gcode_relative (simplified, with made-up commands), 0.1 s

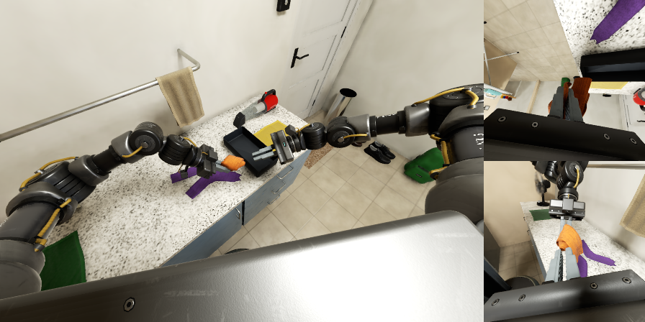R 458 -126 564, 0 94 -34, 95 11 29, 7. L 460 -12 508, 0 -70 -71, 100 0 0, 6. Base. Head -10 55. Camera 121 -13 1039, 56 -10 -82, -17 -98 0

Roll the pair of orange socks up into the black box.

T1 G91 G1 X0.0 Y0.0 Z0.0 A0.0 B0.0 C0.0 S8.6
T2 G91 G1 X0.0 Y0.0 Z0.0 A0.0 B0.0 C0.0 S0.0
M100 (base) 0.0 0.0 -0.1
